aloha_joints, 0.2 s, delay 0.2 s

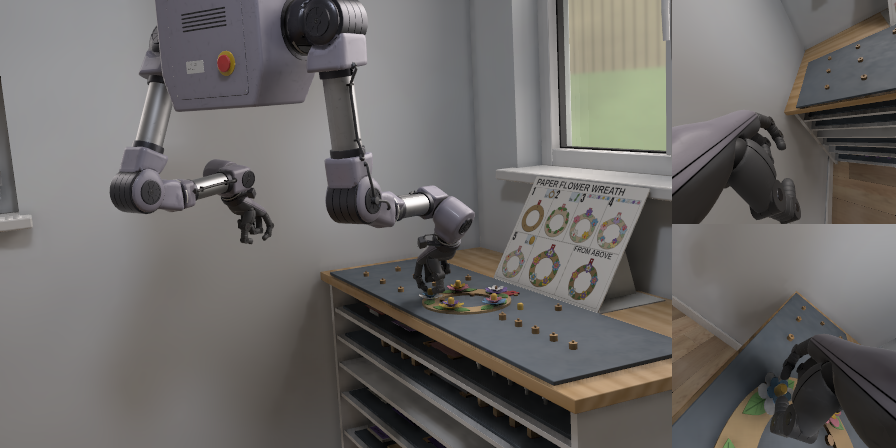R joints -2 0 88 34 -69 -67, 405 -181 33, 0 0 -100, 51 86 0, 12, tips 15 27 108, 22 64 110, 5 44 67, -12 41 60, -27 38 55. L joints -31 1 125 -5 -58 11, 306 290 149, 0 0 -100, -99 -14 0, 23, tips 15 -20 108, 23 -73 109, 5 -43 74, -11 -40 66, -27 -37 59. Torso joints 654. Base. Camera -1202 -1167 519, 78 61 -16, 61 -79 -7
[-0.538, 0.023, 2.177, -0.093, -1.004, 0.187, 0.24, 0.015, -0.020, 0.108, 0.023, -0.073, 0.109, 0.005, -0.043, 0.074, -0.011, -0.040, 0.066, -0.027, -0.037, 0.059, -0.030, 0.008, 1.538, 0.593, -1.202, -1.161, 0.12, 0.015, 0.027, 0.108, 0.022, 0.064, 0.110, 0.005, 0.044, 0.067, -0.012, 0.041, 0.060, -0.027, 0.038, 0.055, 0.654, 0.000, 0.000, 0.000]

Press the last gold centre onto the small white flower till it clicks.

[-0.537, 0.023, 2.177, -0.093, -1.004, 0.187, 0.24, 0.015, -0.020, 0.108, 0.023, -0.073, 0.109, 0.005, -0.043, 0.074, -0.011, -0.040, 0.065, -0.027, -0.037, 0.059, -0.030, 0.008, 1.538, 0.593, -1.202, -1.161, 0.11, 0.015, 0.028, 0.108, 0.023, 0.065, 0.110, 0.005, 0.044, 0.074, -0.011, 0.040, 0.066, -0.027, 0.038, 0.059, 0.654, 0.000, 0.000, 0.000]
